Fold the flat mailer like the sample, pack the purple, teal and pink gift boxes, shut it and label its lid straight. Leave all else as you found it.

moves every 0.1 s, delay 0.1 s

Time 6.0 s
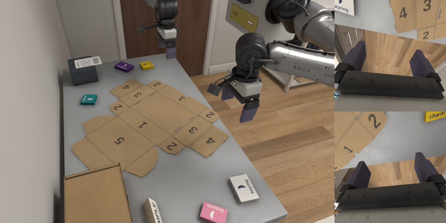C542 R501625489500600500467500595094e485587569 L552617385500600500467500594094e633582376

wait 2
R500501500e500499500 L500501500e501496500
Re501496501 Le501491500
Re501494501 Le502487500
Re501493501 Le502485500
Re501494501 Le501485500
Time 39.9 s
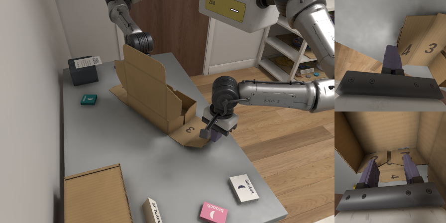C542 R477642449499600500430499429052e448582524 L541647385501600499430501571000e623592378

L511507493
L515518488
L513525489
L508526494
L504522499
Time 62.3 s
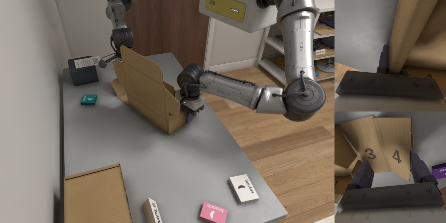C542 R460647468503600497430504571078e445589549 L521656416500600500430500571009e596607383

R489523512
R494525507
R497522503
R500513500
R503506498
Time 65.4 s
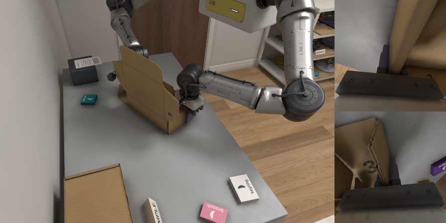C542 R463655466478595523434468568002e449591531 L521656416500600500430500571009e595607383

R504480496498500498500
R507476493497500497500e496487499
R510476490496500496500
R513477487496500496500
R515480485496500496500
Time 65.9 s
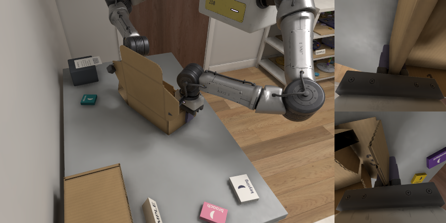C542 R465644463481596520433472569002e448586530 L521656416500600500430500571009e595607383

R517484483496500496500
R517488484496500497500
R515492485497500497500
R512495487496500497512
R509499491490500491500
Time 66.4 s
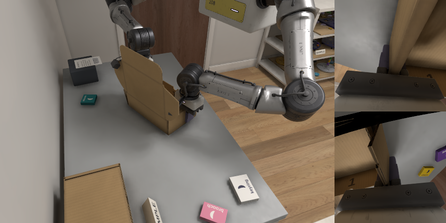C542 R473637455487598514431481570002e449585524 L521656416500600500430500571009e595607383

R506501494484500485524
R503502497482500482500
R503502497481500482521
R504503496482501482500e498516532
R504503497483500483517
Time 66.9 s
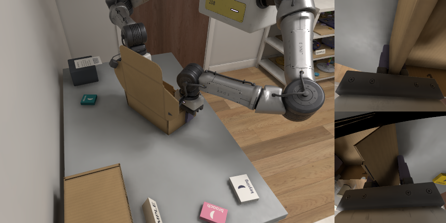C542 R477637452512599488431516571035e448592535 L521656416500600500430500571009e595607383

R505504496482500483500
R505503496481500482519
R505502497481500481500
R504504498481500481520
R504505498482500482500
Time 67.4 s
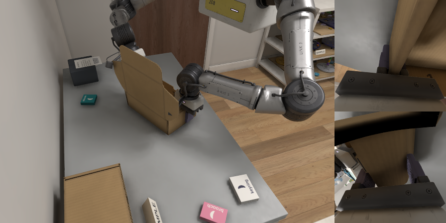C542 R478635450538584461441555560064e449601550 L521656416500600500430500571009e595607383

R505500497482500483519
R502491498483500484500
R500490501485500485500
R499494501490501491500
R500498500
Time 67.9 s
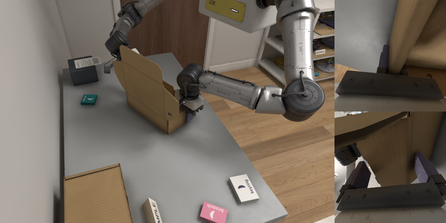C542 R479633449561550438466587536094e456613559 L521656416500600500430500571009e595607383

R501499499499500499500
hold
hold
R499504502499500499460
R497507504498500498460
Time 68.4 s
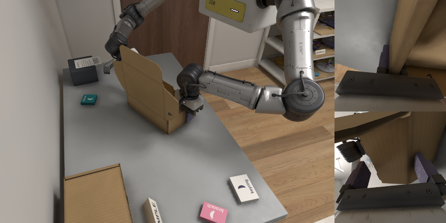C542 R479632449562545436469589533094e457614560 L521656416500600500430500571009e595607383

R497509504498500498460
R498509503
R498508502500500500460
R500513502503500502460
R505517501508500507460
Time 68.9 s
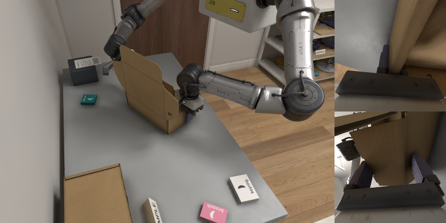C542 R477634452563543435470590531080e458615562 L520656416500600500430500571009e595607383

R511519502513500512490
R517518505516500514490e488483493
R522517509516499515490
R524515511516498514490
R523514510516497514500
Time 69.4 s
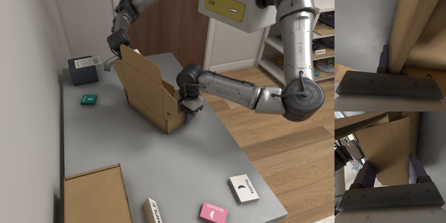C542 R478638453548570447453572551069e452606560 L520656416500600500432500574009e596607383

R519512505514495513500
R515511502513494512500
R512510502513493511500
R512511503513493511500
R511515504514493512500
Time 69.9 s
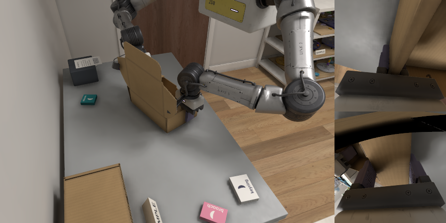C542 R482641454528590467441543569067e450601549 L521656417500600500435500576009e596607383

R511518504515493512500
R511521504515493512500
R511523504514494510500
R509527506514494510500
R507531508514495510500e508502477
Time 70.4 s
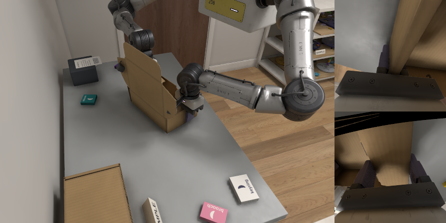C542 R482644454505599491434510574068e450597535 L521656417500600500435500576009e596607383

R504532511513495509500
R502501502500500500500 L502501503500500500500
R502500503498500498500
hold
hold
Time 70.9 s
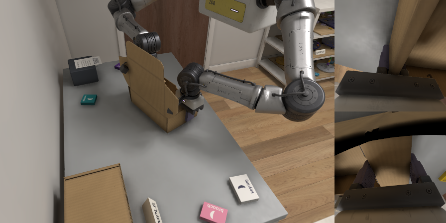C542 R482645454496600500434497575068e451595529 L521656418500600500435500576009e595607383

R501501499
R501501500500499500526
R503499497497500496500
R507495491493501491500
R507492490489501488500
